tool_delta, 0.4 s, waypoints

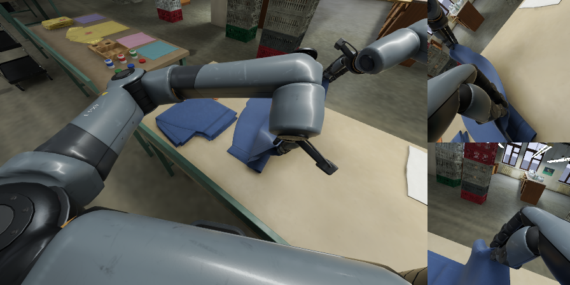R 435 306 534, -16 90 40, 66 -21 72, 0, tips 16 36 124, 24 52 125, 6 52 126, -13 48 121. L 206 356 225, -7 100 6, -79 -2 -61, 0, tips 15 -39 124, 24 -48 124, 6 -52 125, -13 -48 121. Base. Head 10 55. Camera 1304, 0 82 57, 100 0 0

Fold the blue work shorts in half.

R446502479502497504500t507539480i499479490m500486492r499501500 L534492498501503505500t507462480i498520490m500514493r500499500 B500500500
